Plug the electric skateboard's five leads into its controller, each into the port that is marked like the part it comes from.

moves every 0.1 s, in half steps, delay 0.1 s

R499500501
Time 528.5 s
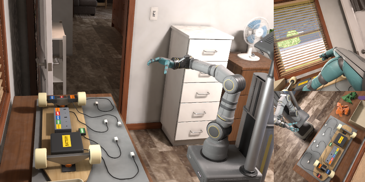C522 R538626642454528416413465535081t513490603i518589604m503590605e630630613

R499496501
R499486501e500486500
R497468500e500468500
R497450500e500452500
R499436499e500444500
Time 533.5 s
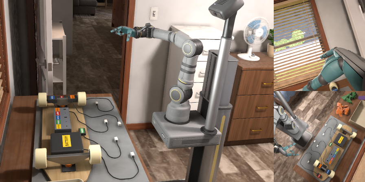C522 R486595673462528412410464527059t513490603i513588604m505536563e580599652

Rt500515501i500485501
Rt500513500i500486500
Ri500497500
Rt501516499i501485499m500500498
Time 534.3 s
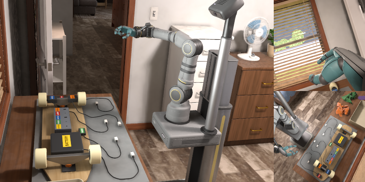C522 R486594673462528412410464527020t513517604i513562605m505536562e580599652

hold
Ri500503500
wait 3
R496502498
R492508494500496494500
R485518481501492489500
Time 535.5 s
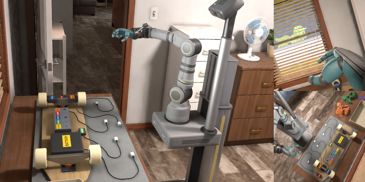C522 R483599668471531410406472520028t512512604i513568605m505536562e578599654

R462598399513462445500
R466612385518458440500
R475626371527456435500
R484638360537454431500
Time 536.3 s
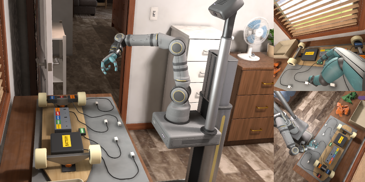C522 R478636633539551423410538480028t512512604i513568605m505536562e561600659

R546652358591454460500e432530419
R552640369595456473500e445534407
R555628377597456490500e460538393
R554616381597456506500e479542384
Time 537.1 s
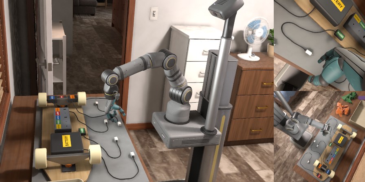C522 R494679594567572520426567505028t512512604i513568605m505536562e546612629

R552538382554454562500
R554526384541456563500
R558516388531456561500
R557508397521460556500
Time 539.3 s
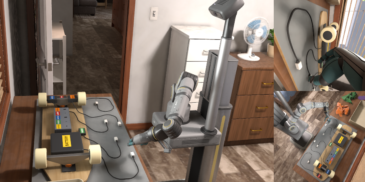C522 R514688554482571568403500474028t512512604i513568605m505536562e571628602

R493540507500502500500
R492548510t500504500i500495500
R492550510t500503500i500496500
R492548512t500510498i501490498m500500499
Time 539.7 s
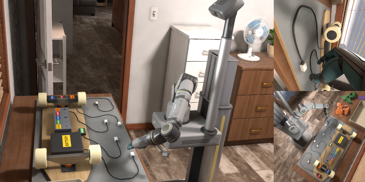C522 R514694555482571569403500475019t513517604i513562605m505536562e570629601

R494542511t499500500i500499500m500501500
R495536513t501508498i501491498m500500499
R495526513t502520494i503480494m500500498
R497520511t500502500i500498500m500500501
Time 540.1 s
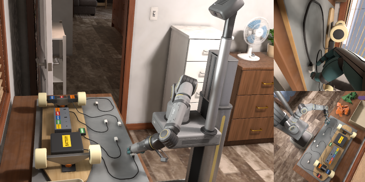C522 R513701556482571569403500475009t513524603i514554604m505537562e570631599

Rt499491502i498509502m500500501
Rt500487503i497513503
Rt501490502
Rt500497500i499502500
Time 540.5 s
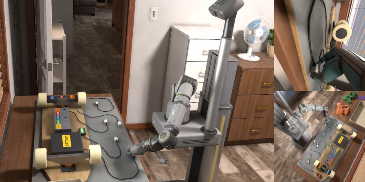C522 R512703557482571569403500475016t512520604i513560606m505537562e570631599

Rt500501500
hold
R499500501t500506500i500494500
R499502501i500495500
R499504499t500505500i500495500
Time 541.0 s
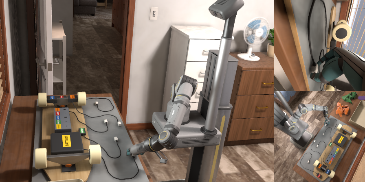C522 R512703557482571568403500475013t513521604i512558605m505536562e570631599

Rt500504500i500494500
Rt500504500i501495500
Rt500504500i501494500
Rt500504500i501494500
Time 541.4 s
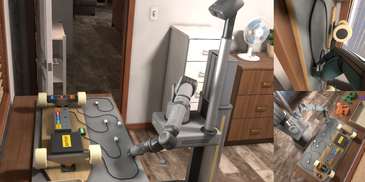C522 R512704557482571568403500475006t513526605i513552606m505536562e570632599

Rt500503499i500496499
Rt501507498i501492497m500500498
Rt501511496i502489495m500500497
Ri502490496
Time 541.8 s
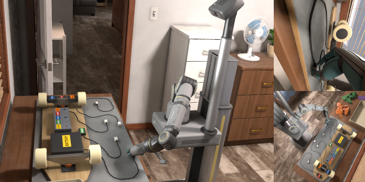C522 R512704557482571568403500475004t513527605i513550606m505537561e570632599

Rt501512496i502489496m500500497
hold
Rt501511497m500500497
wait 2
R497482503499500499500t502516494i502484494m500500498
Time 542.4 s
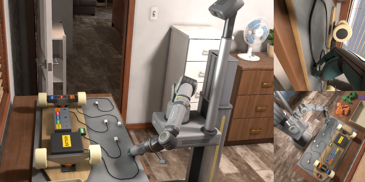C522 R512704557482571568403500475004t513527604i514550605m505537557e570632599

R494462505493500498500t502518494i503483494m500500498
R485442511482500495500i503483493m500500498
R475428517469500493500m500500498
R456418526458500490500m500501498
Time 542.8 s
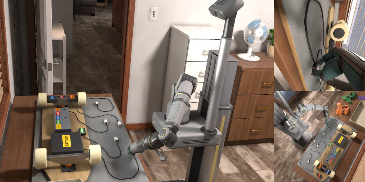C522 R512699557483573566403500475003t513528604i515550606m505537555e570628601

R434410538447500486500
R407410552440500484500
R384414565433502483500
R366426573433502483500
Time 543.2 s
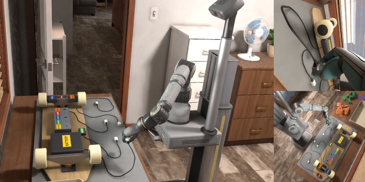C522 R503687561488589545403500475003t513527604i513549605m505538553e567614614

R355438578433500483500
R347452582434500484500
R344462585434500484500
R342474584434500484500
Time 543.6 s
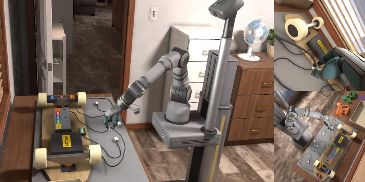C522 R482677572499600510403501475003t513527604i513549605m505538553e559606630

R340484586434502487500
R342498584434502487500
R352510581434502487500
R368518572436500486500
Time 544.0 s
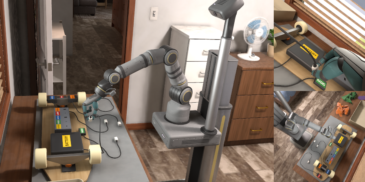C522 R457674583508596475403501475003t513527604i513549605m505538553e545608639

R388524561440500487500
R411528548445500487500
R433530536452500489500
R450534529464500493500
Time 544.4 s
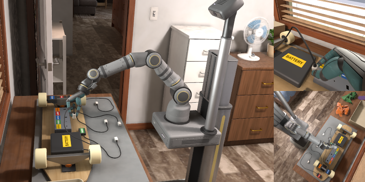C522 R438676593514582445403501476003t513527604i513549605m505538553e528618650

R461536522476500495500
R472536514486500497500t503518493
R483534508
R493524504
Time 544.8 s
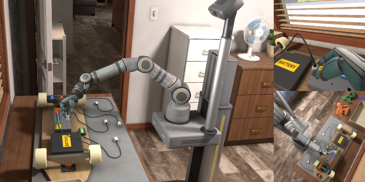C522 R430682597517572432403501476003t513527604i513549605m505538553e520628656

hold
hold
hold
hold
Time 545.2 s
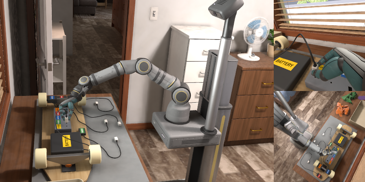C522 R429685597518571432403501476003t513528604i513550605m505538553e519630656

hold
hold
hold
R501498499
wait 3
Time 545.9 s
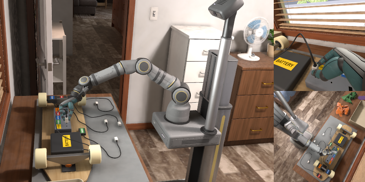C522 R430685597518571432403501476003t513528604i513550605m505538553e519630656

hold
R499502501499500501500
R499506501496500501500
R500510500494500503500
R500510500494500503500
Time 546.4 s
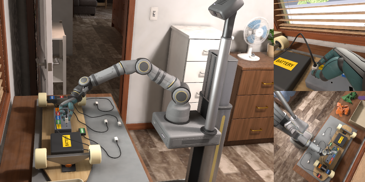C522 R430685597517570431403500476003t513528604i513550605m505538553e518630656

R501510501
R500510503
R501510501
R500512500
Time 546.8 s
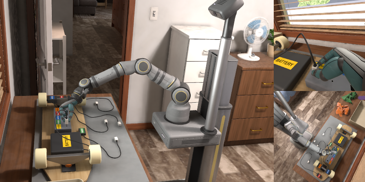C522 R430687597517569430403498476003t513528604i513550605m505538553e518631658

R500512500
R500512500
R500510500
hold
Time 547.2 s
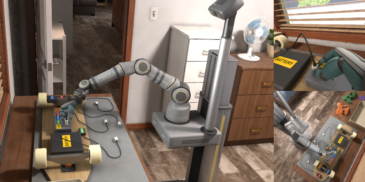C522 R430688597517569429403498476003t514528604i513550605m505538553e517632658

hold
hold
R500504500507500502500t501516495
R500504500517500504500t500514495i502485494
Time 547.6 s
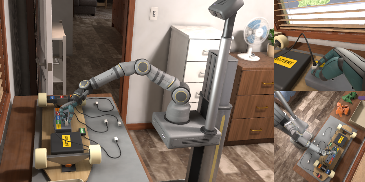C522 R430689597516569429403498476003t514528604i513550605m505538553e517632658

R500504497528500507500t500513496i502486495
R503506494535500509500t500513496i502487495
R503504494541500509500t499512497i502487496
R503504494542502510500i502488496
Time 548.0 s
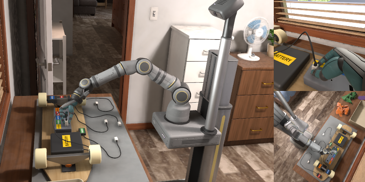C522 R430689596514579440403498475003t515528604i513550605m505538553e519629655

R502504496543502509500t499512496
R502504496543502509500
R502504496543500509500
R502502496543500509500t498511497
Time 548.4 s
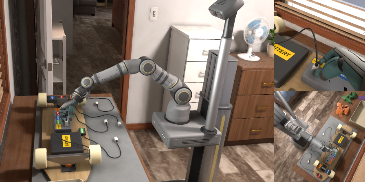C522 R430689596508591459403498476003t515528604i513550606m505538553e522626646

R502502496545500511500
R500502494542502510500t498510497
R500502497531502507500
hold
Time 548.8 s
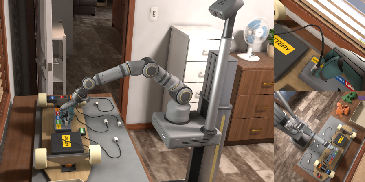C522 R430689596503598481403498475004t514528605i513550606m505538553e525625637

R499504501507500502500
hold
hold
R500504503
hold
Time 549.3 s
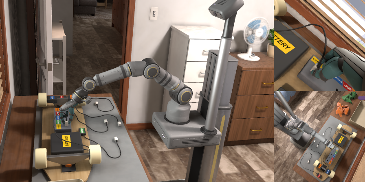C522 R430689596501599486403498475004t514527605i513550605m505538553e526625634

hold
Rt500520492i504480491m500500501
R500506503t502532484i506469482
R500510503501500501500t503537479i508465477
R503516503500500503500
R503522503500500506500m500500499
R503526503500500506500
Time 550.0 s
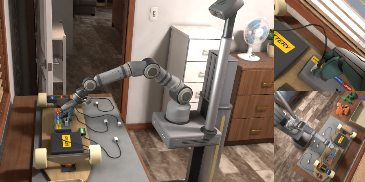C522 R430689596500599485403496475002t514529604i513549605m505538554e527625634

R503528503500500506500
R501526501498500504500
R501526501
R500526500500500500500
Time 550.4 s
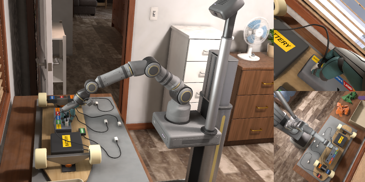C522 R430691596496599484403492476002t514529604i513550605m505538553e527623635

R500526500
R500524500
R500518500
R500510500
R500504500
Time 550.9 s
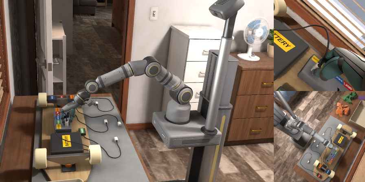C522 R430691596495599484403491476002t514529604i513550605m505538553e528623635

R500498500
R500496500
R500494500
hold
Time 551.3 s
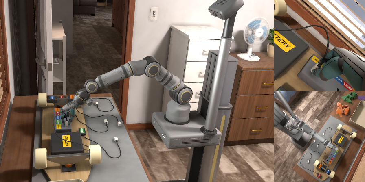C522 R430690596496599484403492476002t514529604i513550605m505538553e528623635

Rt505535479
hold
hold
R500500500t502520492i504480491
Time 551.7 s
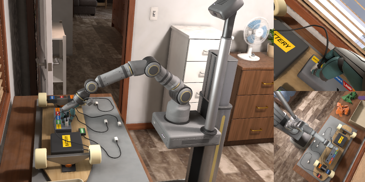C522 R430690596496599485403493476002t514529604i513549605m505538553e528623635

R500502500t499500500i500499500
Rt500499500i500501500
R501500501t500499500i500501500
R501492501t500499499i500501499
R501484504t500498500i500502500
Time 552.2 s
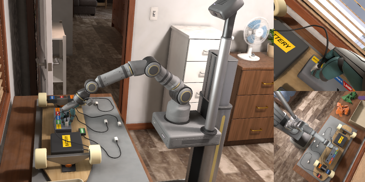C522 R430690596496599484403492475006t513526604i513552606m505538553e528623635

R501472504t500492500i500508500m500499504
R504462504t500487500i500515499
R508452506t500487500i500514499m500499507
R515446505i500508500m500500505
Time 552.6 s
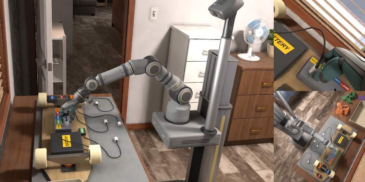C522 R430687596496599484403492475016t513520604i513560606m505537555e529622635

R527438503504502507500m500500505
R540436499509502513500
R558436493517504522500
R574442489521506527500m500500501
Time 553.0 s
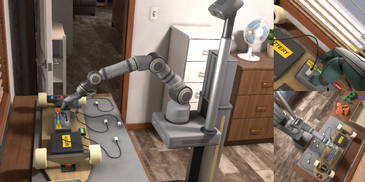C522 R434678597493599486403490476028t513512604i513568605m505536561e534616636

R593456483527508527500
R609470477531508526500
R623488472536508522500
R630504468540506517500e635496440
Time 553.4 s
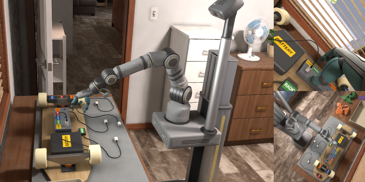C522 R447670595479598500405479477028t513511604i513568605m505536562e552608631

R638522464545506513500e631514435
R641538461552508510500e622530432
R638554458558508504500
R629570461562508497500
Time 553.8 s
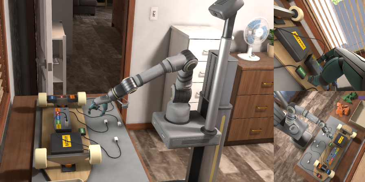C522 R468673590471593523406477475028t513511604i513568605m505536562e572608621

R609580466561508490500
R585582471559508487500
R559576479550508484500
R540568485540508485500
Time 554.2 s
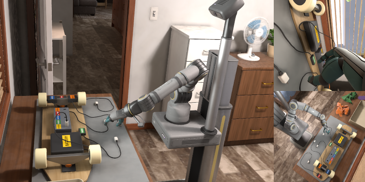C522 R487684585475581553404488473028t513511604i513568605m505536562e582617611

R524558491525506488500
R516550497513502494500
R507534499
R501520501501500499500
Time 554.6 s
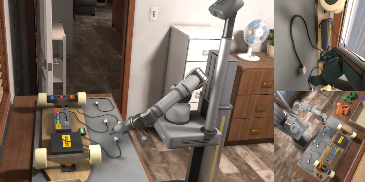C522 R493694583482571568403499475028t513511604i513568605m505536562e581624605

hold
R499502501
hold
hold
R497506508t500505500i500495500
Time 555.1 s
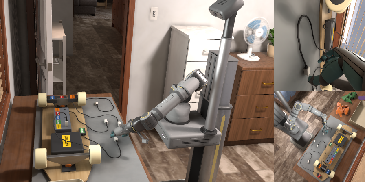C522 R493696583482571568403500475028t513511604i513568605m505536562e581625604

R495514515
R495522521i500495500
R495526521t500504500i500495500
R493528520i500494500
